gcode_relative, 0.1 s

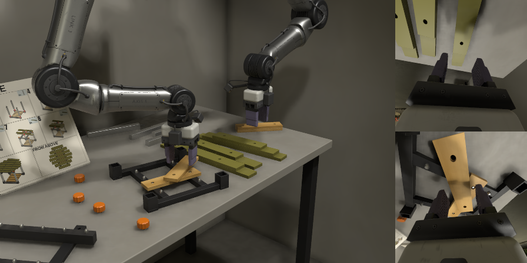R 108 -65 801, 3 0 -100, 76 65 3, 56. L 66 233 854, 0 0 -100, -38 93 0, 52. Base. Camera 1157 -610 1317, -81 47 -35, 50 87 -1

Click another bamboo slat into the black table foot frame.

T1 G91 G1 X0.0 Y0.0 Z-4.7 A0.0 B0.0 C0.2 S56.0
